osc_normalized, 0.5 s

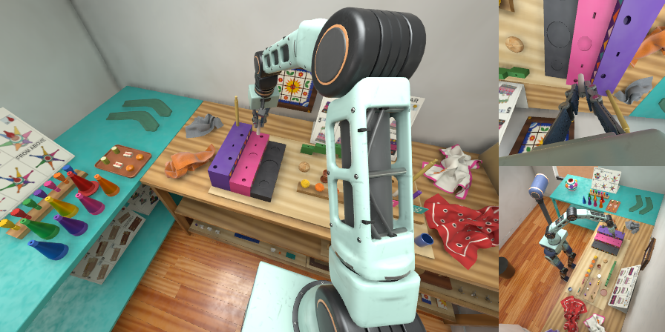R 606 310 233, 24 12 -96, -46 89 0, 15. Base. Camera -8 158 751, 59 19 -79, 30 -95 0

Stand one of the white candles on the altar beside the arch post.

[0.038, 0.444, -0.098, -0.008, -0.007, 0.044, 1.00, 0.000, 0.000, 0.000]
